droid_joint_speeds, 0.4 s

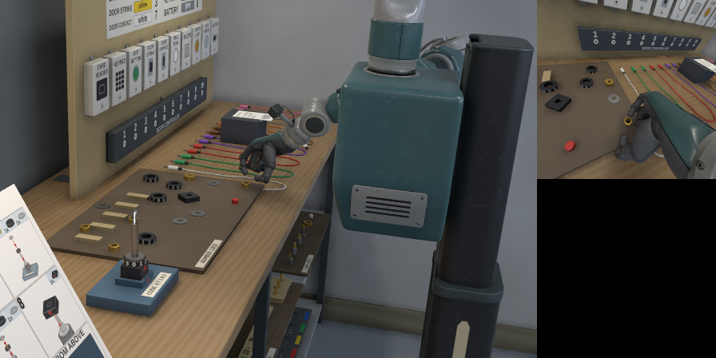R joints 78 113 -108 107 67 -18 61, 365 -538 34, 30 31 -90, 74 -68 2, 21, tips 16 22 106, 17 72 108, 6 44 74, -9 40 66, -21 39 59. Torso joints 643. Base. Camera 16 1088 605, 17 -93 -32, -98 -20 6

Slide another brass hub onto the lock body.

[-0.01, -0.02, -0.01, -0.07, 0.02, 0.01, 0.02, 0.78, 0.000, 0.000, 0.000, 0.000, 0.000, 0.000, 0.000, 0.000, 0.000, 0.000, 0.000, 0.000, 0.000, 0.000, 0.000, 0.000, 0.000, 0.000, 0.000]
